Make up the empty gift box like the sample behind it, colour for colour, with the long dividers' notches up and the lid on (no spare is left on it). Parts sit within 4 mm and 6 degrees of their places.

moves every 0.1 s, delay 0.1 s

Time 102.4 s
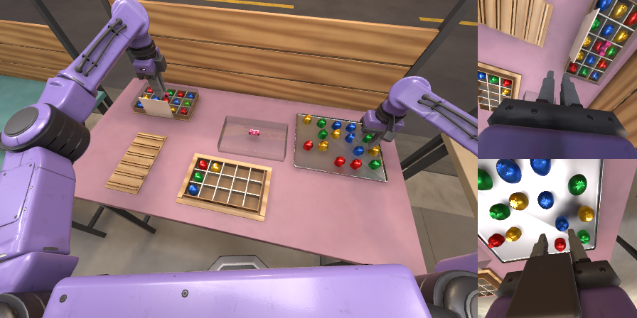C558 R608640353500600500598500478042e625574271 L433612387500600500505500600017e414568306 E498558

hold
hold
hold
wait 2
R500510500e500506500
R500519500e499508502
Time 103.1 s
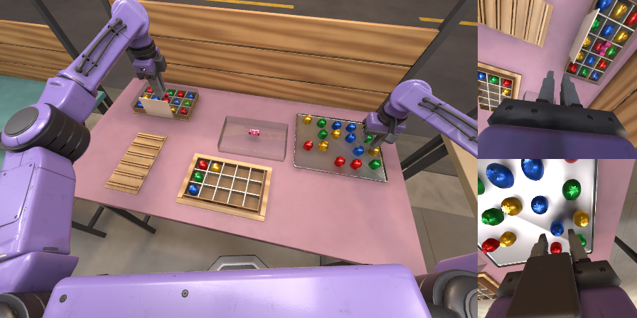C558 R609641353500600500598500478042e625575272 L433612387500600500505500600017e415569306 E498558

R500523500e499508501
R500518500e499505501
R500511500
hold
hold
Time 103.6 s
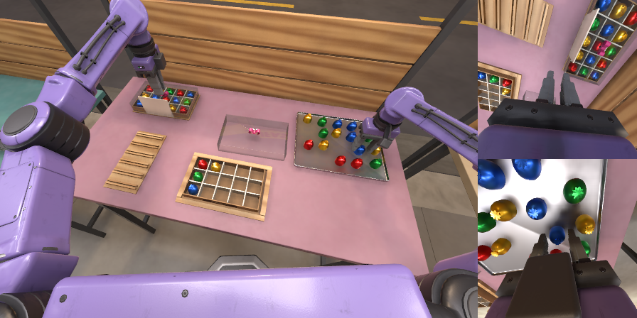C558 R609648353500600500598500478042e624576272 L433610387500600500505500600017e415568306 E498558

hold
R500500499500500500484
hold
hold
R500500500
